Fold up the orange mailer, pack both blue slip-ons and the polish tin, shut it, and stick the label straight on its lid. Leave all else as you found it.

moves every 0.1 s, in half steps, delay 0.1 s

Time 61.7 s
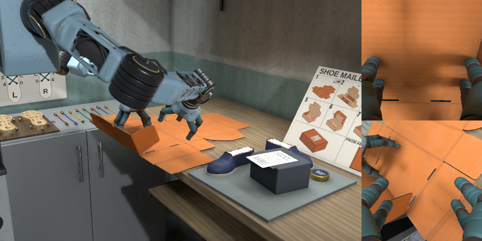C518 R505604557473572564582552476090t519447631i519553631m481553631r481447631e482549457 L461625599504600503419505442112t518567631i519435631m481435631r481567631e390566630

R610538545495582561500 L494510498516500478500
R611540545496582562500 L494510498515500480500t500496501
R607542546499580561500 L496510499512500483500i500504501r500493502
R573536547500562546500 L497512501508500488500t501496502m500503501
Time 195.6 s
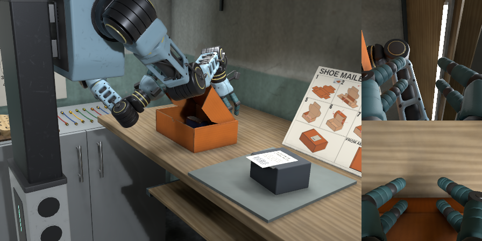C518 R547607603529594519554500416043t519471631i519530631m481530632r481470631e508561520 L498562577567439543449421467043t519529631i519470631m481471631r481529631e419575613

Rm500500499 L523530514499500502500
L528528518495500509500
L532526519491500516500
L533526521485500525500e503496505
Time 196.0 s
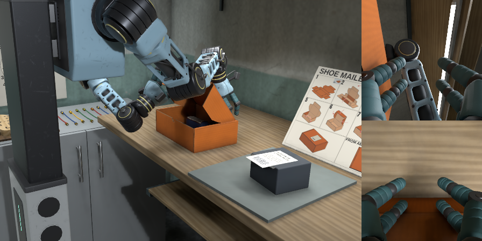C518 R547607603529594519554500416043t519471631i519530631m481529631r481470631e508561520 L502567579568441544450419468043t519529631i519470631m481470631r481529631e420575612

L530522518485500525500
L519514513490500518500i500500501
hold
Li500501500m500498501
